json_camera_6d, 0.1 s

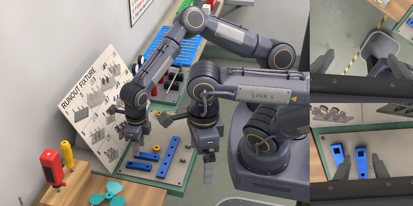R -55 154 1351, 4 80 59, 28 -58 76, 42. L 110 135 929, 4 80 59, -15 -58 80, 110. Base. Camera 1775, -4 -80 -59
{"right": {"position": [-0.055, 0.154, 1.351], "rotation": [-0.958, -0.135, 0.253, 0.284, -0.579, 0.765], "gripper": 0.042}, "left": {"position": [0.110, 0.135, 0.929], "rotation": [-0.987, 0.126, -0.099, -0.154, -0.582, 0.798], "gripper": 0.110}, "base": [0.000, 0.000, 0.000]}

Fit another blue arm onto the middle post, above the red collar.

{"right": {"position": [-0.054, 0.167, 1.359], "rotation": [-0.958, -0.135, 0.253, 0.284, -0.579, 0.764], "gripper": 0.042}, "left": {"position": [0.110, 0.135, 0.929], "rotation": [-0.987, 0.126, -0.098, -0.154, -0.582, 0.798], "gripper": 0.110}, "base": [0.000, 0.000, 0.000]}
